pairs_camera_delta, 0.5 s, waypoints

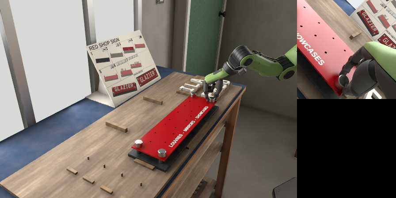R 277 -5 1147, -1 89 45, -97 -11 21, 4, tips 6 32 125, 24 59 126, 6 45 69, -10 42 62. Base. Camera 579, 1 -89 -45

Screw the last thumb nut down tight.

position x=+0 y=+0 z=+0 rotation rx=+0.1 ry=+0.1 rz=-0.1 grip=+7 thumb thumb_x=+1 thumb_y=-5 thumb_z=+0 index index_x=-1 index_y=+5 index_z=+0 middle middle_x=+0 middle_y=+0 middle_z=-1 ring ring_x=+0 ring_y=+0 ring_z=+0 | base forward=+0 left=+0 turn_left=+0.0
